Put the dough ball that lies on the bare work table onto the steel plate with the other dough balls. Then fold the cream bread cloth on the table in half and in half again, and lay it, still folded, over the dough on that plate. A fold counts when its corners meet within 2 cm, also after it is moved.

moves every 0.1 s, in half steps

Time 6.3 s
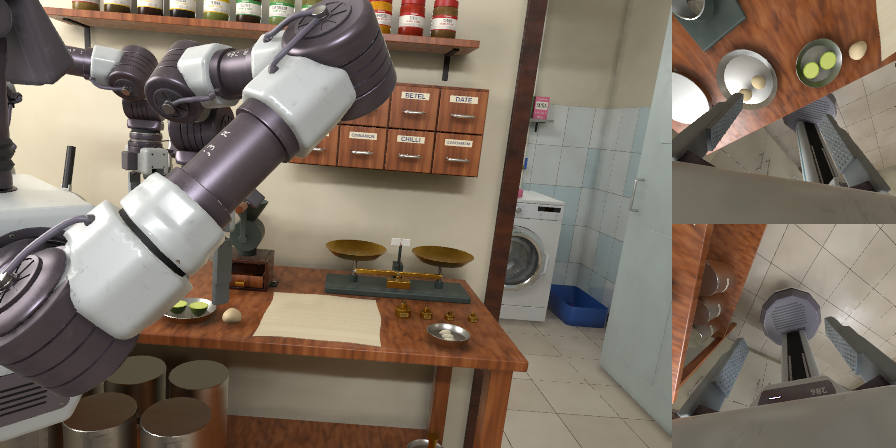C511 R454564423500600500570500429104e499483382 L402556505500600500570500429104e347477475

R499500498 L499498498
R499496498 L499496498
R501488496e501490502 L501488496e505490502
R501476496e502478499 L501476496e503478503
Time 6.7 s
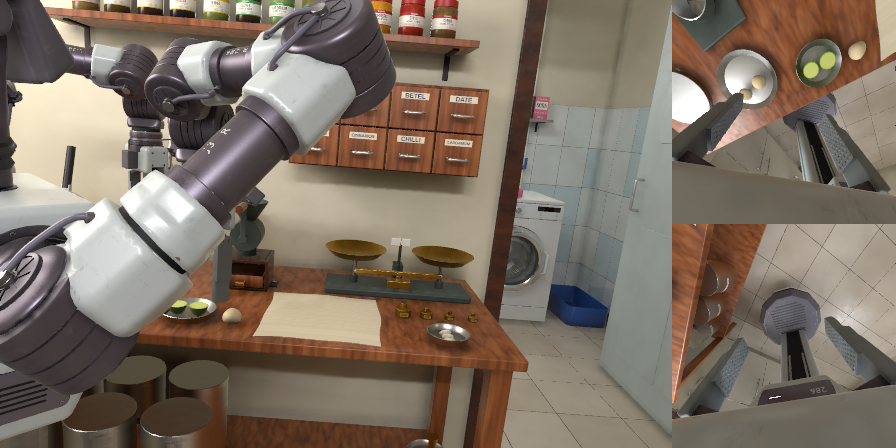C511 R454562423500600500570500429104e499482382 L402555505500600500570500429104e347477475

R501466496e503466501 L501464496e503464503
R499456496e501460502 L499456496e504458501
R499448498e497454499 L499446498e506452498
R499444498e497452497 L499442498e505450496
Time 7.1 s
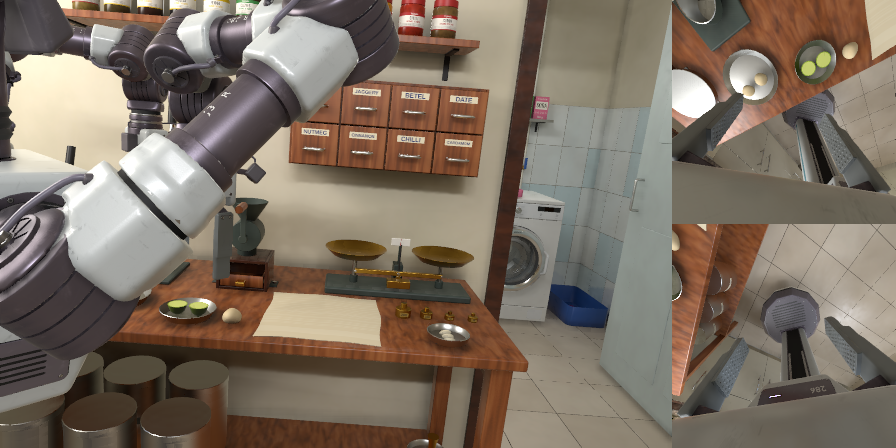C511 R454553423500600500570500429104e499474381 L402546505500600500570500429104e348469475

R501450496e499454498 L501448496e506454500
R501454496e501458502 L501454496e505456502
R499456498e501458502 L501456497e503456503
R499454498e501456502 L499454498e504456501
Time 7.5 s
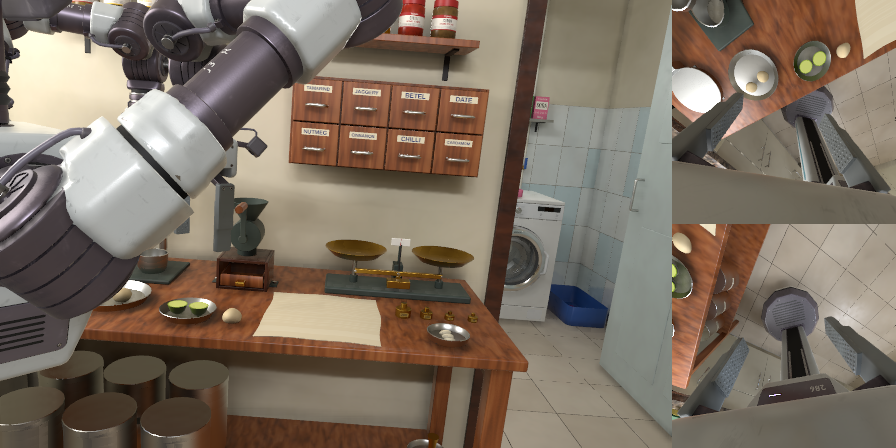C511 R454543423500600500570500429104e499464381 L402536505500600500570500429104e348459475

R499456498e501458502 L499456498e503458503
R501454496e501458502 L499452496e503456501
R501458496e501458502 L501456496e503456503
R501456496e501458502 L501454496e505456502
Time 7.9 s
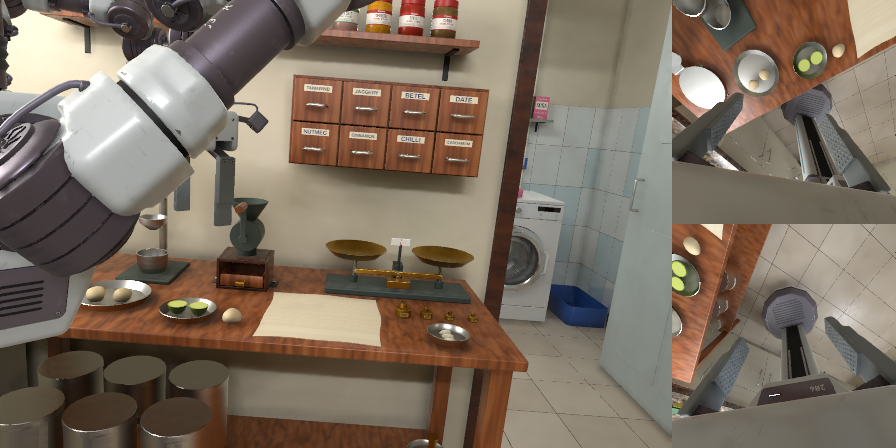C511 R454535423500600500570500429104e499455381 L402527505500600500570500429104e348450475

R499454498e501456502 L501454496e505456502
R499452498e501456502 L499452498e504454501
R499454496e501456502 L499454498e504454501
R499458496e501458502 L499456496e503458503
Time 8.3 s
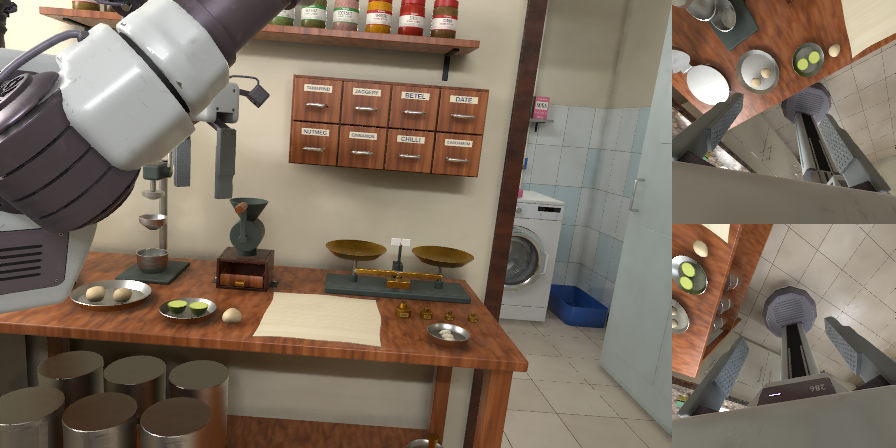C511 R454525423500600500570500429104e499446381 L402518505500600500570500429104e348441474

R501456496e501458502 L501454496e503458503
R501456497e501458502 L501454496e503456503
R501456496e501458502 L501454497e505456502
R499458496e501458502 L501456496e505456502
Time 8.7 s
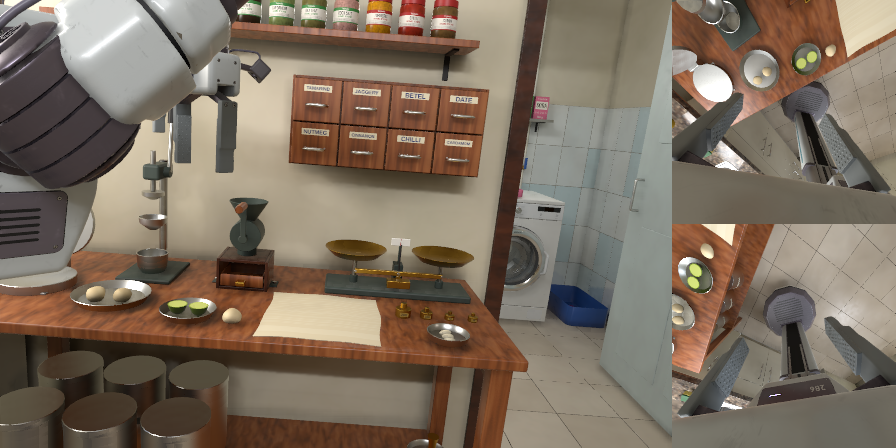C511 R454517423500600500570500429104e499438381 L402509505500600500570500429104e348432475

R499460496e501460504 L499460496e504460505
R499466498e504464507 L499466496e501462508
R501476496e504474507 L499476496e501472508
hold
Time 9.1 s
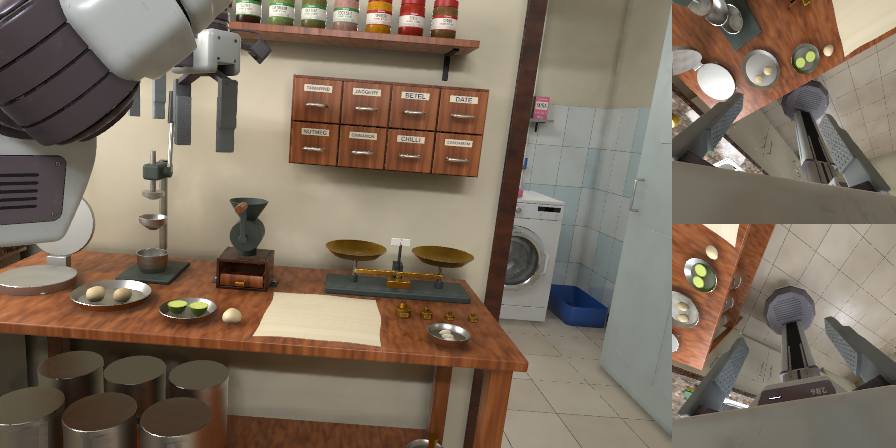C511 R454511423500600500570500429104e499430382 L402504505500600500570500429104e347425475

hold
hold
hold
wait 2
R499498498
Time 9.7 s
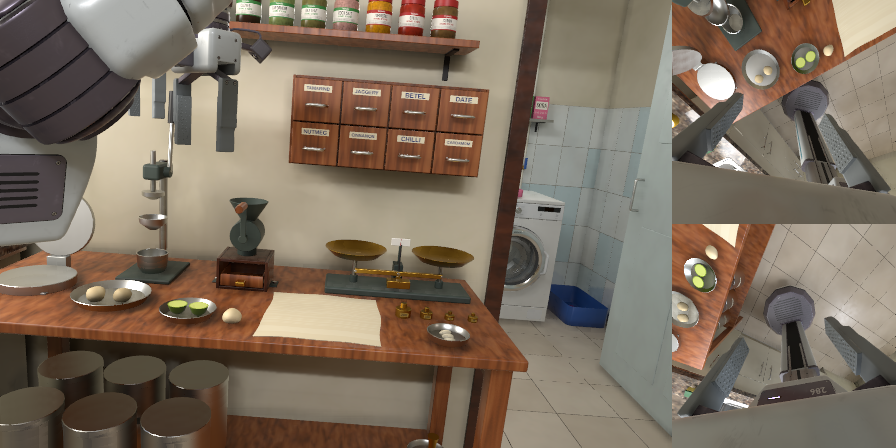C511 R454511422500600500570500429104e499430382 L402504505500600500570500429104e347425475

L496498499
L487500505501496497500
L475502508501494496500
L464506512499492492500e462516500
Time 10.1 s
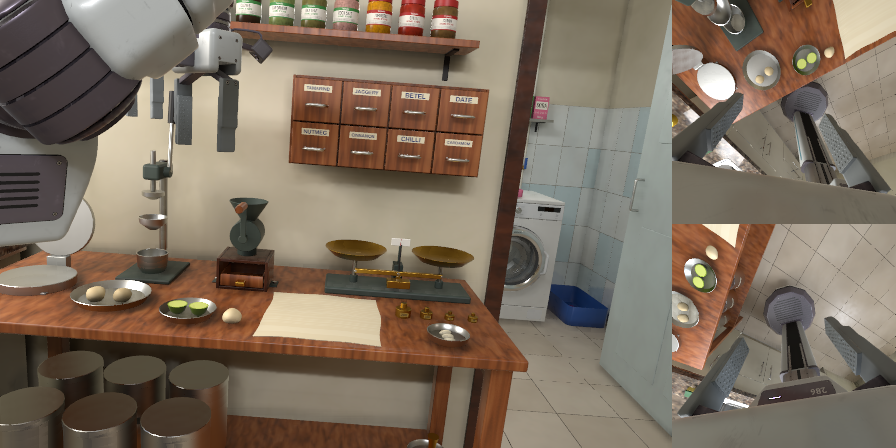C511 R454511423500600500570500429104e499430382 L400504506501600500572499431104e344426476

L455510515499490490500e453520497
L446518516498488488500e441530499
L442526516498488488500e436540503
L439538514495488487500e429552503
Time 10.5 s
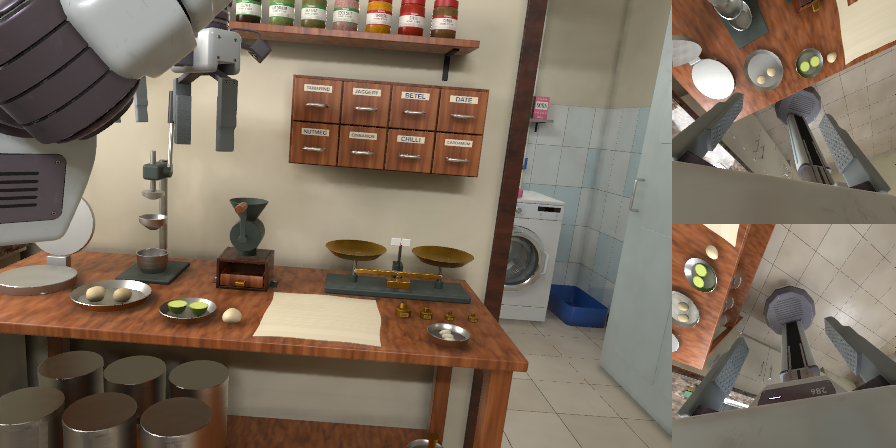C511 R454511423500600500570500429104e499430382 L389508510510600499577492436104e332432475

L442550509492488484500e427564504
L448564503490490482500e426576506
L459576497489494480500e430588511
L473590488487498481500e438600517
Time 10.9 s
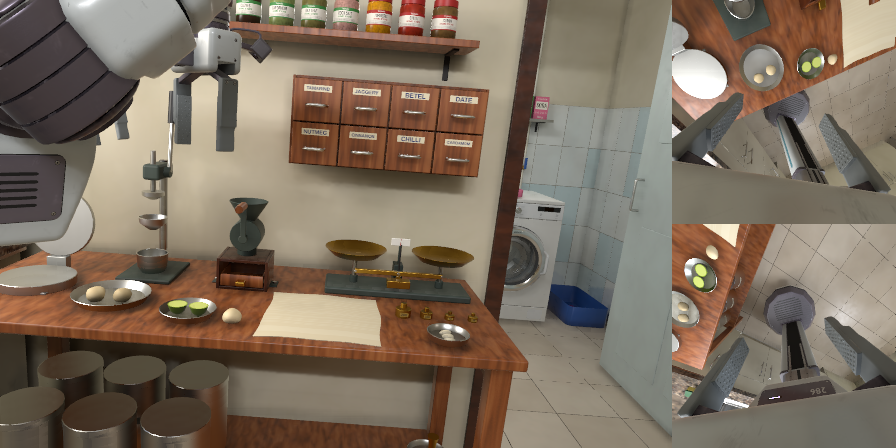C511 R454511423500600500570500429104e499430382 L379521512522597493579478443104e316447476

L492600477485502480500e450610521
L514606468485508480500e465622529
L538604462485512480500e484624535
L558606459485516480500e502628542
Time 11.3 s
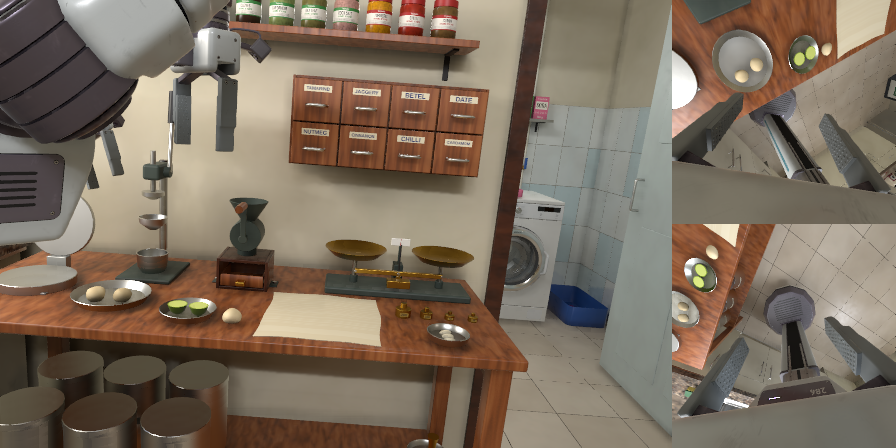C511 R454511423500600500570500429104e500430382 L381542507536591481571460443104e308471481

L576602462485518482500e527622550
L593598462487518486500e547622558
L605594460488520489500e569610561
L611584460491524492500e590596560
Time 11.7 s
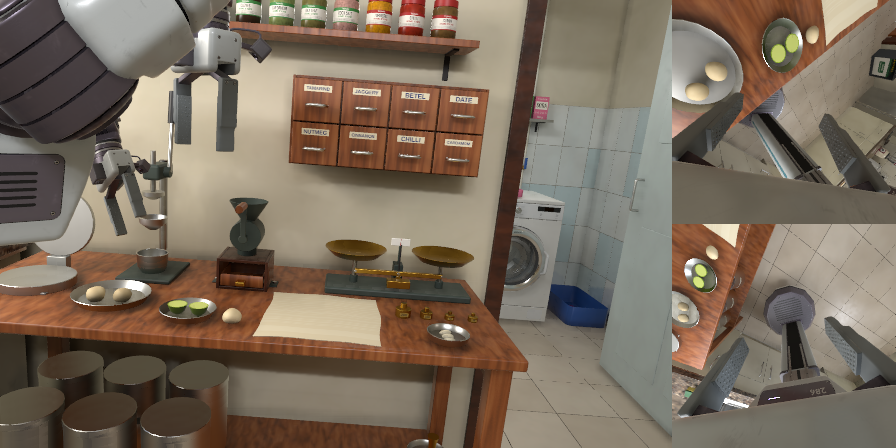C511 R454511423500600500570500429104e500430381 L398562500542584467559447439104e317495492

L617574458496528495500e607574561
L613568453502532499500e615558554
L605556456509534501500e622536549
L597546461512536504500e626520542
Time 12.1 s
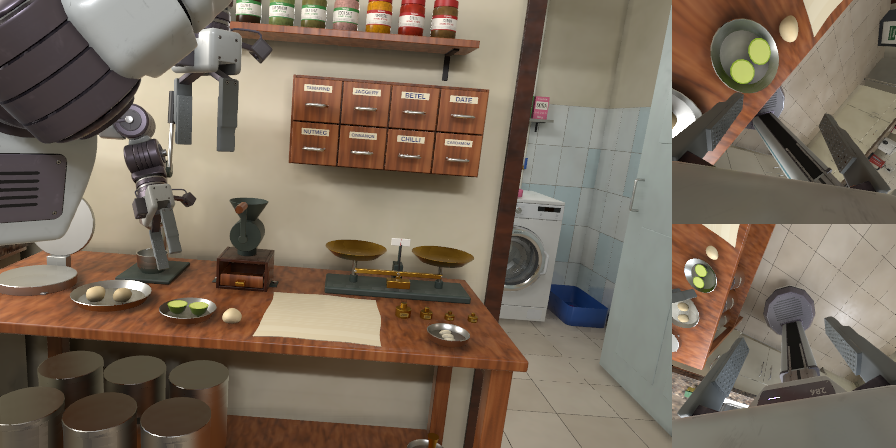C511 R454511423500600500570500429104e500430382 L421577492535584458543446428104e340507503

L588538468517536507500e631502536
L576532476522536509500e625486527
L565524486527534510500e621470520
L554518498529532511500e614462512
